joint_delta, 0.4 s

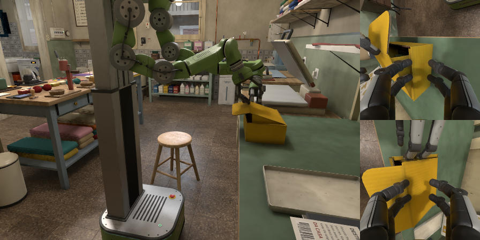R joints -28 -13 70 57 18 -104 59, 579 -7 972, 51 -1 -86, 86 -2 51, 40, tips 18 -29 147, 18 27 147, -18 27 147, -18 -27 147. L joints 7 18 42 32 83 -118 -55, 598 84 898, 0 -69 -73, 1 73 -69, 32, tips 19 24 147, 18 -25 147, -18 -24 147, -18 24 147. Torso joints 739. Base. Camera 494 -1072 1218, -23 92 -33, 97 24 0

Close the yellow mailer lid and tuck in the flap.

R496485510519493500494503t500497500i500499500m500498500r500503500 L498498497501494501498485t500500500i500506499m500504500r500500500 B500500500
